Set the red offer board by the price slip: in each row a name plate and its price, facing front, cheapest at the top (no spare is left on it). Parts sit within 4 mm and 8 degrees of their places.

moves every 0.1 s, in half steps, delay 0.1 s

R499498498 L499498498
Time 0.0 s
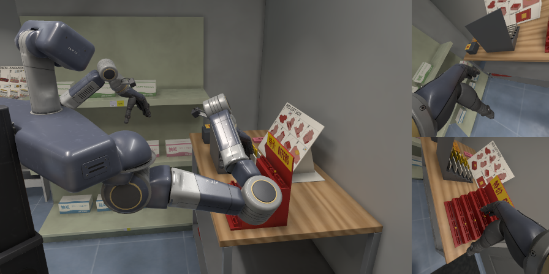C521 R523614497500600500561500579096t515488623i521606624m504606625r487607622l472604602e531601412 L429599568500600500439500421096t515512623i521394624m504394625r487393622l472396602e349592540

hold
L503490500503500497500
L508476506509502495500e511500504
L515462514515504492500e525502507
L519448518519504491500e526504509
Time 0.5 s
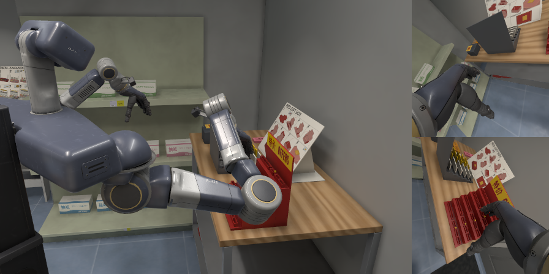C521 R523613498500600500561500579096t515488623i521606624m504606625r487607622l472604602e531601413 L430596569502600503439503421096t515512623i521394624m504394625r487393622l472396602e350592540

L521434521525504489500e532500509
L521418527529504485500e538498509
L521404530532502482500e543502510
L517394528534502481500e552504510
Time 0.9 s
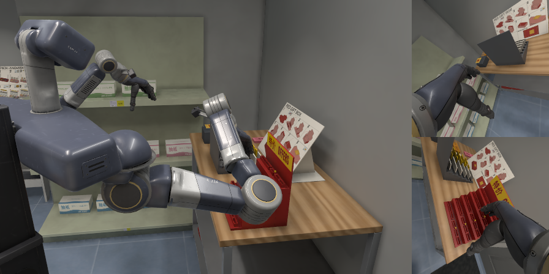C521 R523613498500600500561500579096t515488623i521606624m504606625r487607622l472604602e531601413 L435582575511597520437522425096t515512623i521394624m504394625r487393622l472396602e357592542

L509386529537500481500e562504510
L501382531537496478500e568504507
L491380532535492477500e568502504
L477386534533490477500e572502500
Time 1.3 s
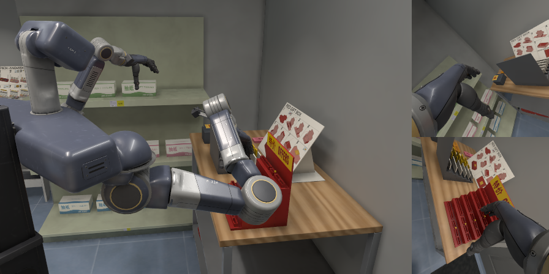C521 R523613498500600500561500579096t515488623i521606624m504606625r487607622l472604602e531601413 L438554584526584547445553436096t515512623i521394624m504394625r487393622l472396602e373592544

L465398539530486479500e581504495
L455414542524482482500e583498491
L447436546517480483500e582498487
L442458549509480486500e582500481
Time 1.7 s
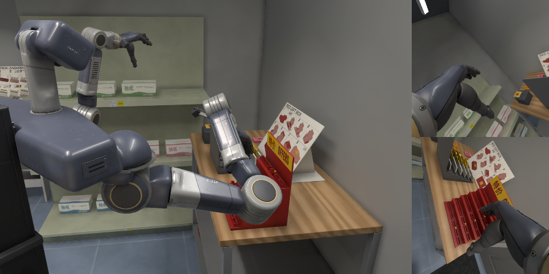C521 R523613498500600500561500579096t515488623i521606624m504606625r487607622l472604602e531601413 L432535592532570563458570442096t515512623i521394624m504394625r487393622l472396602e386592543

L439482549502482493500e581492477
L438502544497484500500e574484475
L442520537491488505500e565478474
L451536532485494508500e554474474
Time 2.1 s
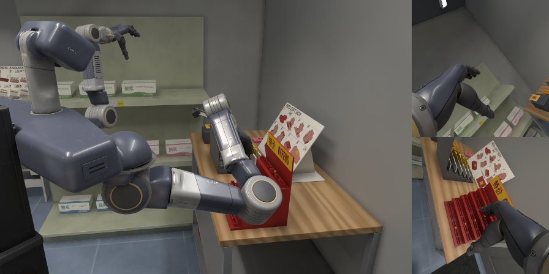C521 R523614497500600500561500579096t515488623i521606624m504606625r487607622l472604602e531601413 L419530603528567569470574440096t515512623i521394624m504394625r487393622l472396602e403589539

L464552526482500510500e553470472
L480564523479506513500e549474471
L496572517478510514500e543472470
L509576511478514514500e542472469
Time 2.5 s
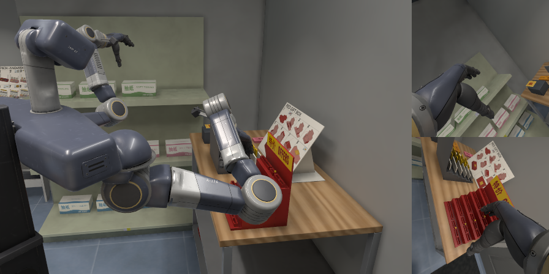C521 R523613497500600500561500579096t515488623i521606624m504606625r487607622l472604602e531601412 L411541609523577559466563431096t515512623i521394624m504394625r487393622l472396602e414583533

L521576503481518514500e539472468
L530574495481522514500e533476471
L537572491482522513500e529478472
L539562487485522513500e526478472
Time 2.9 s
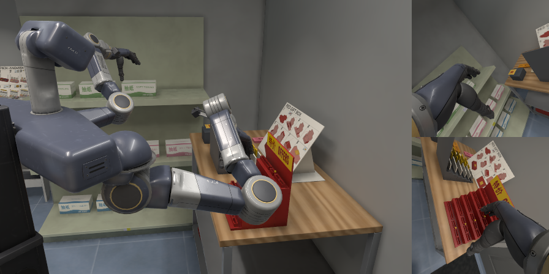C521 R523614497500600500561500579096t515488623i521606624m504606625r487607622l472604602e531601413 L416559610522588543450547428096t515512623i521394624m504394625r487393622l472396602e422577526

L541558483486524512500e520482477
L538548483489522509500e515482481
L532540482491518508500e514488482
L525530483492516507500e509490486
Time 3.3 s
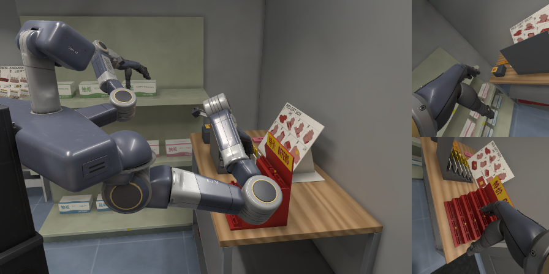C521 R523613497500600500561500579096t515488623i521606624m504606625r487607622l472604602e531601413 L425572607520593530434535434096t515512623i521394624m504394625r487393622l472396602e427573521

L521522487494512505500e505492493
L513512491497508503500e503494495
L505506493
hold
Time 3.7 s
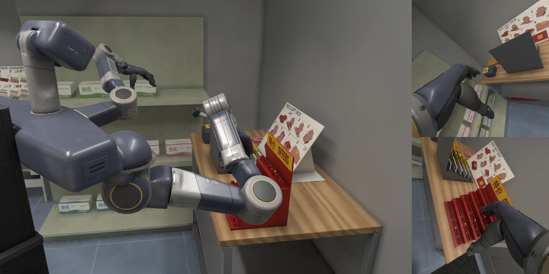C521 R523614497500600500561500579096t515488623i521606624m504606625r487607622l472604602e531601413 L430578604519595524426530439096t515512623i521394624m504394625r487393622l472396602e429571518

hold
L497498500
hold
hold
Li501500500r500508501l500501501
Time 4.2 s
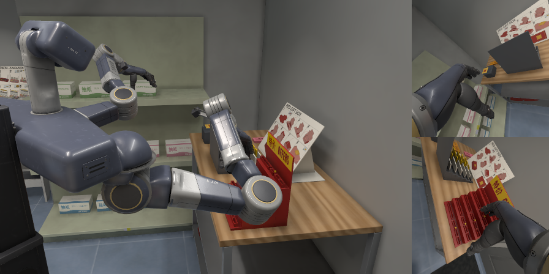C521 R523613497500600500561500579096t515488623i521606624m504606625r487607622l472604602e531601413 L430578604519595524427530439096t515512623i521394624m504394625r487393622l472396602e429571518

Li502500500m501500500r500538496l502520507
Li502500500m502500500r502562471l505552498
Lr502552450l507561471
Lr503524452l505539452
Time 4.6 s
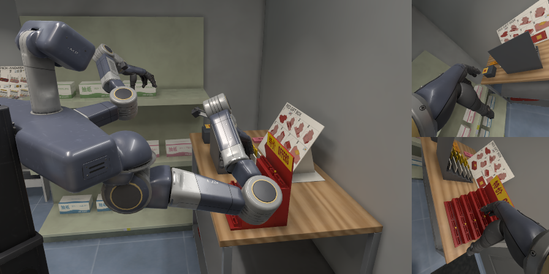C521 R523613497500600500561500579096t515488623i521606624m504606625r487607622l472604602e531601413 L430578604519595524427530439096t515512623i523394624m506394625r489456592l477450598e429571518

hold
Ll500500486
Ll501500498
R499496498 L499496498l501500498
R499488498e500490500 L499488498e498488501
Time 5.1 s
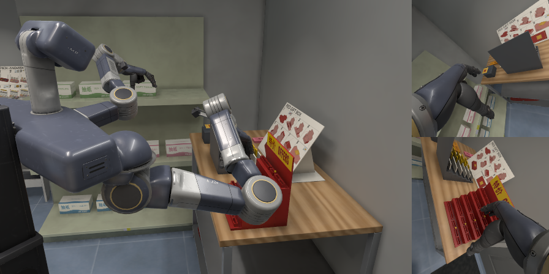C521 R523613497500600500561500579096t515488623i521606624m504606625r487607622l472604602e531601413 L430578604519595524427530439096t515512623i523394624m506394625r490460567l479462562e429571518

R499476498e500476500 L497474497e498476501
R497464497e498466501 L497462497e498466501
R497454497e500458503 L497454497l500499499e497458503
R499450498e500456506 L499452498e495456504
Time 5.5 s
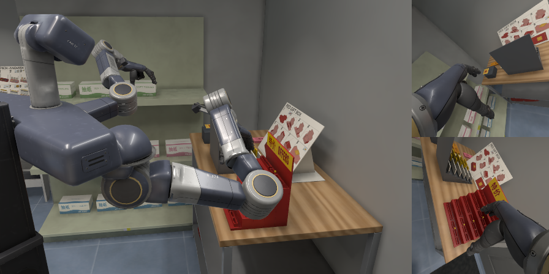C521 R523609497500600500561500579096t515488623i521606624m504606625r487607622l472604602e531597413 L430573604519595524427530439096t515512623i523394624m506394625r490460566l479462560e429566518

R499454498e501460504 L499456498e497462503
R497462500e500464503 L499462498e497466503
R497466500e500466503 L497466497e500468503
R499462498e498464501 L497462497e500464503
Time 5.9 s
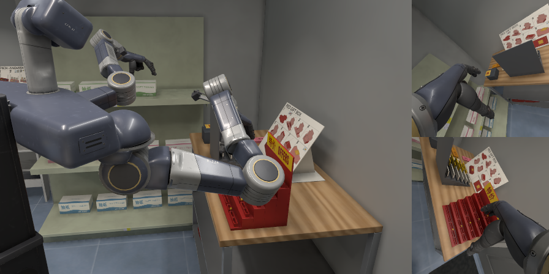C521 R523599497500600500561500579096t515488623i521606624m504606625r487607622l472604602e531587413 L430563604519595524427530439096t515512623i523394624m506394625r490460566l479461560e428557518

R497458497e500460500 L499458498e498460501
R497460497e500462500 L499460498e498462501
R499460498e498462501 L497462497e498462501
R499460498e498462501 L496460498e498462501
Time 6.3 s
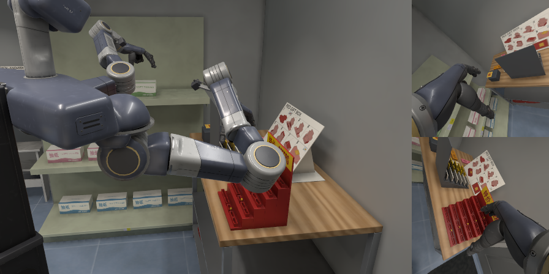C521 R523591497500600500561500579096t515488623i521606624m504606625r487607622l472604602e531579413 L430555604519595524427530439096t515512623i523394624m506394625r490460566l479461560e428548518

R499460498e498462501 L499460498e498462501
R499462498e498462501 L499462498e498462501
R499460498e498462501 L499462498e498462501
R497460497e498462501 L497460497e498462501
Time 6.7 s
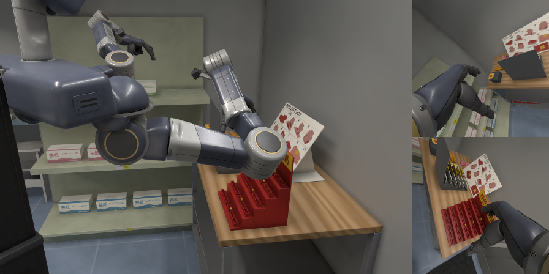C521 R523582497500600500561500579096t515488623i521606624m504606625r487607622l472604602e531570413 L430546604519595524427530439096t515512623i523394624m506394625r490460566l479461560e428540518

R496458498e500460503 L497458497e497462503
R497464500e498464501 L497464497e498466501
R499474498e499470498 L497474497e501470502
R499488498e497484497 L499486498e501482502
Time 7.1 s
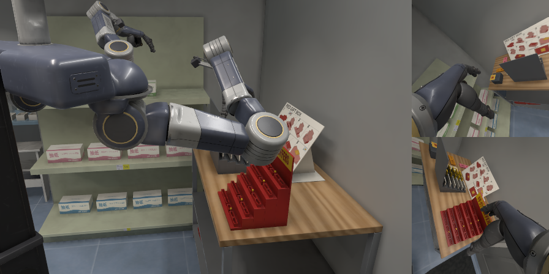C521 R523574497500600500561500579096t515488623i521606624m504606625r487607622l472604602e531562413 L430538604519595524427530439096t515512623i523394624m506394625r490460566l479461560e428531518

hold
hold
hold
hold
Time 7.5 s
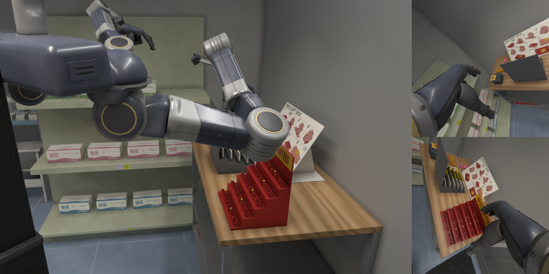C521 R523573497500600500561500579096t515488623i521606624m504606625r487607622l472604602e531560412 L430537604519595524427530439096t515512623i523394624m506394625r490460566l479461560e429529518

R497496497
B500501498
B500504495
B499507490
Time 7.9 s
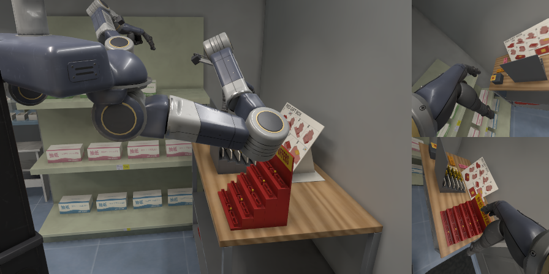C521 R523572497500600500561500579096t515488623i521606624m504606625r487607622l472604602e530560412 L431536604519595524426530440096t515512623i523394624m506394625r490460566l479461560e429529518

B499511484
B499514479
B499518474
B498521469
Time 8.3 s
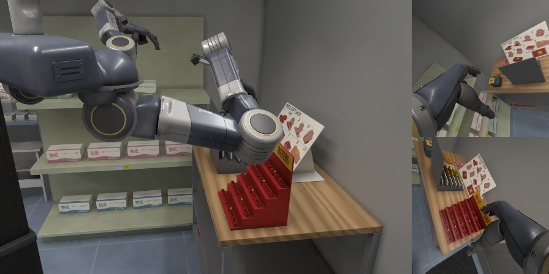C521 R523572493500600500565500576096t515488623i521606624m504606625r487607622l472604602e527560409 L436536605520595523423530443096t515512623i523394624m506394625r490460566l479461560e430529519

B498524465
B499527461
B499530456
B498533451
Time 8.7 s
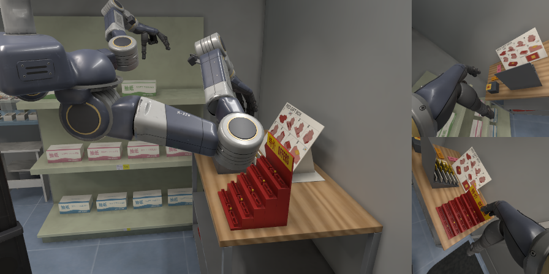C521 R521572486500600500573500568096t515488623i521606624m504606625r487607622l472604602e516560402 L447536607523595521417530452096t515512623i523394624m506394625r490460566l479461560e431529522

B498536447
B498538443
B498541440
B498544436
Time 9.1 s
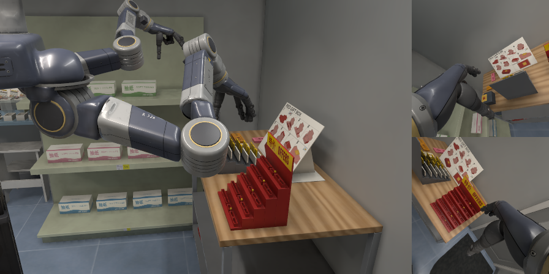C521 R517572475500600500584500555096t515488623i521606624m504606625r487607622l472604602e499560394 L464536606526595516411530467096t515512623i523394624m506394625r490460566l479461560e435529525

B499546432
B499548430
B499550427
B499551424
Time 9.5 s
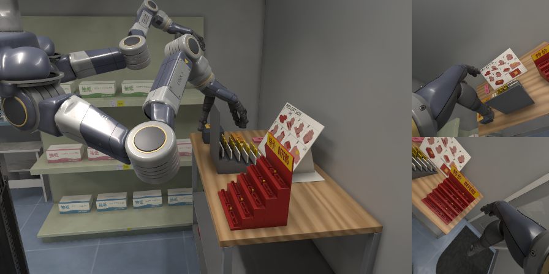C521 R510572463500600500593500536096t515488623i521606624m504606625r487607622l472604602e476560387 L485536603529595511406530486096t515512623i523394624m506394625r490460566l479461560e439529529

B499553422
B498554420
B498555418
B499556417
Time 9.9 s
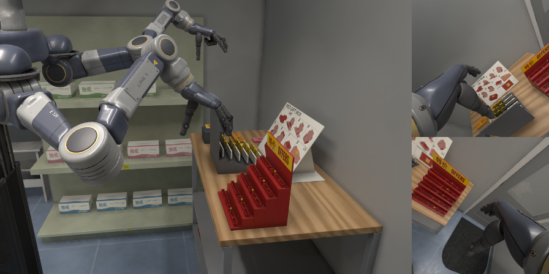C521 R497572450500600500600500510096t515488623i521606624m504606625r487607622l472604602e440560386 L511536591530595503405530512096t515512623i523394624m506394625r490460566l479461560e447529533

B499558416
B499558415
B499558414
B499559414
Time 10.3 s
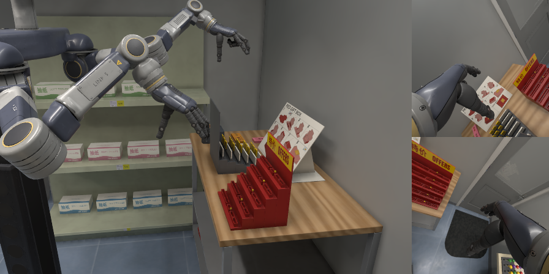C521 R484572442500600500599500487096t515488623i521606624m504606625r487607622l472604602e418560391 L529536576530595496410530533096t515512623i523394624m506394625r490460566l479461560e453529534

B499559414
B499558414
B499557415
B499557416
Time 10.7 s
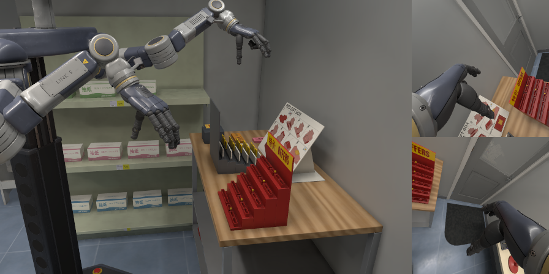C521 R466572437500600500592500462096t515488623i521606624m504606625r487607622l472604602e390560405 L545536554528595488422530555096t515512623i523394624m506394625r490460566l479461560e461529533

B499557417
B499556418
B499554420
B499552423
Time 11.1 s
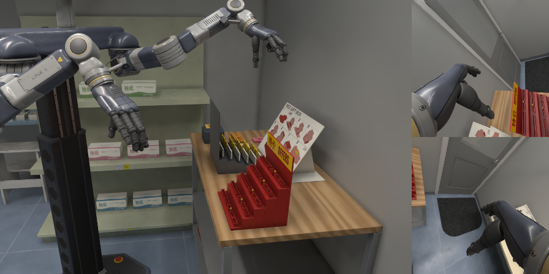C521 R449572436500600500580500440096t515488623i521606624m504606625r487607622l472604602e367560425 L555536530524595481438530573096t515512623i523394624m506394625r490460566l479461560e468529531

B498551426
B498549428
B499547430
B499545433
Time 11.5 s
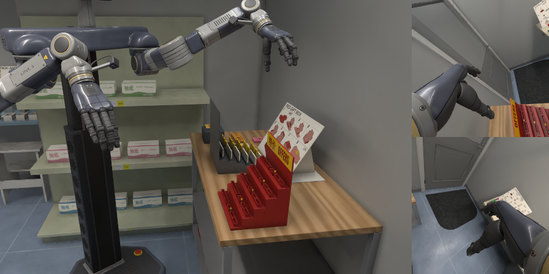C521 R434572439500600500564500423096t515488623i521606624m504606625r487607622l472604602e351560447 L559536507519595476456530585096t515512623i523394624m506394625r490460566l479461560e474529527

B498543437
B498540441
B498537445
B498535449
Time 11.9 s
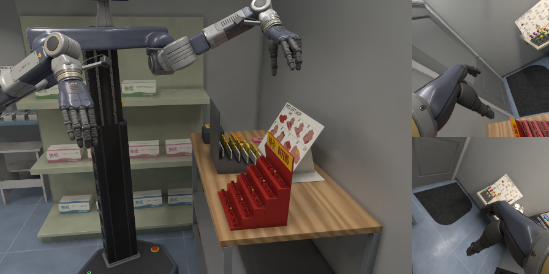C521 R423572444500600500549500413096t515488623i521606624m504606625r487607622l472604602e342560468 L558536488514595473473530592096t515512623i523394624m506394625r490460566l479461560e478529523

B498532453
B499529457
B499526461
B498523466
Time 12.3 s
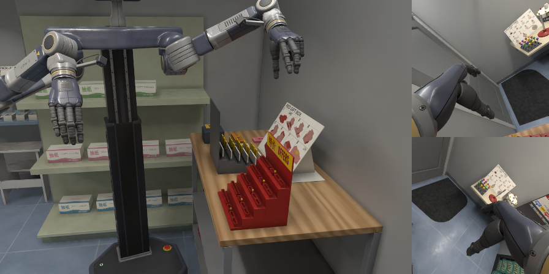C521 R415572450500600500536500407096t515488623i521606624m504606625r487607622l472604602e338560485 L554536473511595471486530594096t515512623i523394624m506394625r490460566l479461560e481529519

B498520471
B499517476
B499513480
B499509486
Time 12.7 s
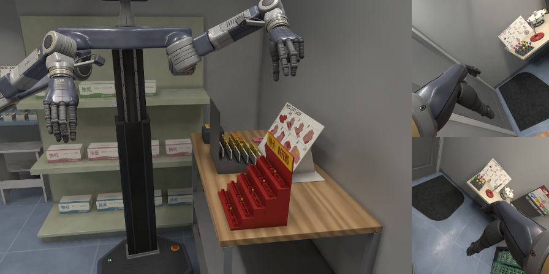C521 R410572453500600500528500404096t515488623i521606624m504606625r487607622l472604602e337560496 L551536465508595471494530595096t515512623i523394624m506394625r490460566l479461560e482529517

B500506491
hold
hold
hold
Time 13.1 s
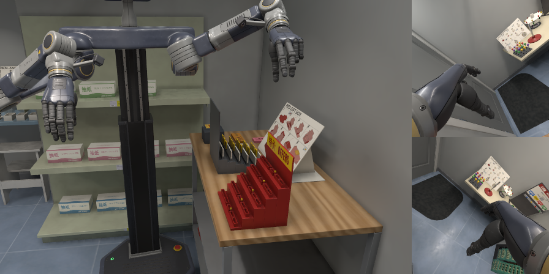C521 R409572454500600500526500403096t515488623i521606624m504606625r487607622l472604602e337560499 L550536463507595470496530595096t515512623i523394624m506394625r490460566l479461560e483529516

hold
hold
hold
hold
hold
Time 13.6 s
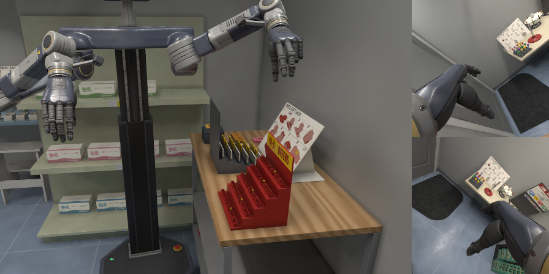C521 R409572454500600500526500403096t515488623i521606624m504606625r487607622l472604602e337560499 L550536463507595470496530595096t515512623i523394624m506394625r490460566l479461560e482529516

hold
E504501
E521505
E550512
E582520
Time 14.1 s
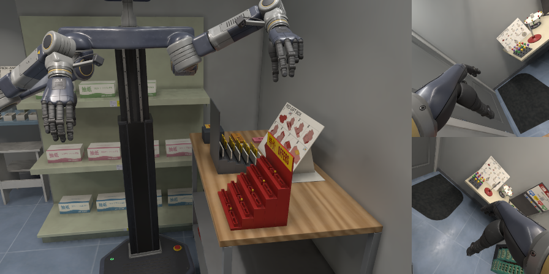C521 R409572454500600500526500403096t515488623i521606624m504606625r487607622l472604602e337560499 L550536463507595470496530595096t515512623i523394624m506394625r490460566l479461560e483529516

E612527
E635532
E648535
E650536
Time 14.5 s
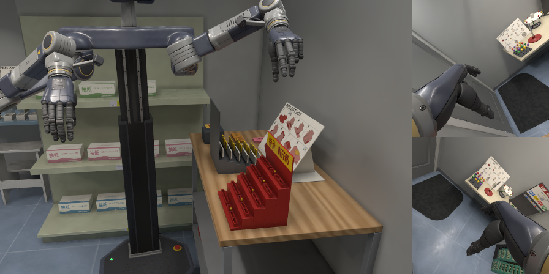C521 R409572454500600500526500403096t515488623i521606624m504606625r487607622l472604602e337560499 L550536463507595470496530595096t515512623i523394624m506394625r490460566l479461560e483529516

E641534
E623530
E595523
E560515
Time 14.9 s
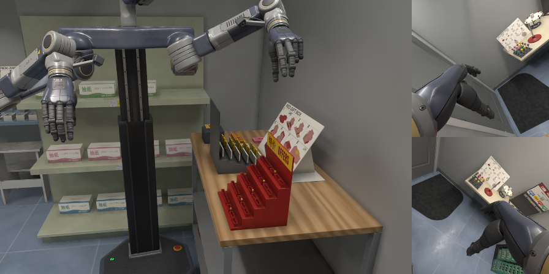C521 R409572454500600500526500403096t515488623i521606624m504606625r487607622l472604602e337560499 L550536463507595470496530595096t515512623i523394624m506394625r490460566l479461560e483529516

hold
hold
hold
hold
